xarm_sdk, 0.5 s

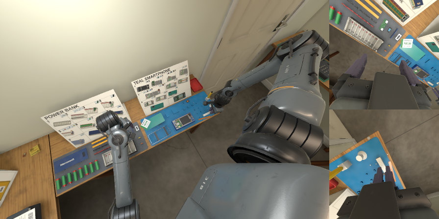R 140 -548 61, 0 0 -100, -75 66 0, 11. L 462 -31 241, 0 0 -100, 0 -100 0, 94. Base. Head -52 66. Camera 197 -47 901, 25 -32 -91, -79 -62 0
right.set_servo_cartesian([140.3, -547.7, 61.3, -179.8, -0.1, -131.7])
right.set_gripper_position(100)
left.set_servo_cartesian([462.3, -30.6, 241.1, 180.0, 0.0, 0.0])
left.set_gripper_position(850)
base.move(0.0, 0.0, 0.0)
head.move(-51.9, 66.0)

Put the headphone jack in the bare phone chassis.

right.set_servo_cartesian([185.6, -456.3, 75.7, -179.9, -0.1, -157.6])
right.set_gripper_position(75)
left.set_servo_cartesian([462.3, -30.2, 241.1, 180.0, 0.0, 0.0])
base.move(0.0, -0.1, 0.0)
